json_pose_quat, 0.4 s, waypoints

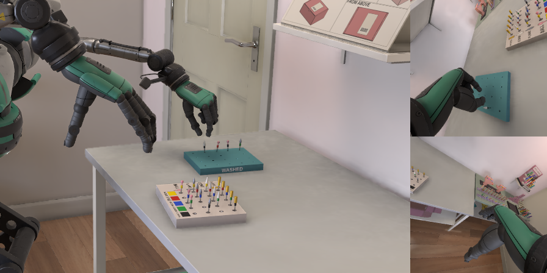R 370 -418 293, 0 0 -100, 100 0 0, 96, tips 15 -12 123, 21 106 124, 4 106 125, -13 107 122, -28 104 102. L 572 317 88, 23 9 -97, -77 62 -13, 5, tips 15 -32 124, 16 -61 125, 7 -44 74, -10 -40 66, -22 -39 59. Camera 438 -1421 614, 8 95 -30, 100 -7 4
{"right": {"position": [0.370, -0.418, 0.293], "rotation": [0.001, -0.707, -0.707, 0.000], "gripper": 0.096, "thumb": [0.015, -0.012, 0.123], "index": [0.021, 0.106, 0.124], "middle": [0.004, 0.106, 0.125], "ring": [-0.013, 0.107, 0.122], "little": [-0.028, 0.104, 0.102]}, "left": {"position": [0.572, 0.317, 0.088], "rotation": [0.125, -0.434, 0.892, -0.013], "gripper": 0.005, "thumb": [0.015, -0.032, 0.124], "index": [0.016, -0.061, 0.125], "middle": [0.007, -0.044, 0.074], "ring": [-0.010, -0.040, 0.066], "little": [-0.022, -0.039, 0.059]}}

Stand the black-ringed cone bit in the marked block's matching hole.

{"left": {"position": [0.576, 0.351, 0.074], "rotation": [0.126, -0.431, 0.894, -0.009], "gripper": 0.006, "thumb": [0.015, -0.033, 0.124], "index": [0.015, -0.062, 0.125], "ring": [-0.010, -0.040, 0.065], "little": [-0.021, -0.039, 0.059]}}
